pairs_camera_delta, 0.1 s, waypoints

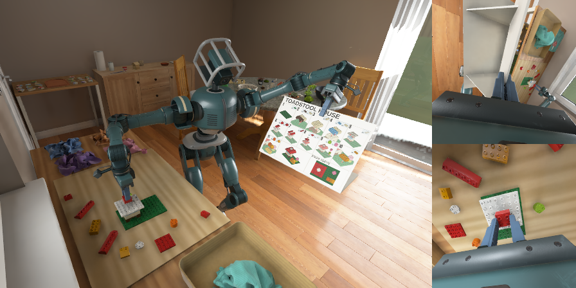R -375 212 996, -4 86 51, -60 -42 68, 25. L 474 -133 1057, -40 91 14, -63 -16 -76, 3. Base. Camera 828, 3 -86 -50

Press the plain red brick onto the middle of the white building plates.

R: position x=+4 y=+6 z=+1 rotation rx=-0.1 ry=+0.0 rz=-0.2 grip=-11 | L: position x=-1 y=-1 z=+0 rotation rx=-0.2 ry=-0.1 rz=+0.2 grip=-3 | base forward=+0 left=+0 turn_left=+0.0
